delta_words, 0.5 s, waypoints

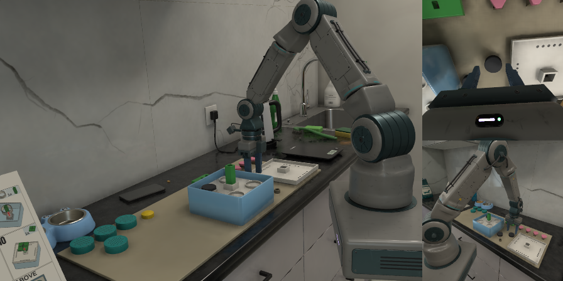R 115 453 1291, 1 100 -1, 59 0 81, 56. Base. Camera 506, -2 25 97, 100 7 0

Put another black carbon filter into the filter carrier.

R right 3 down 23 tipaway 0 B500500500
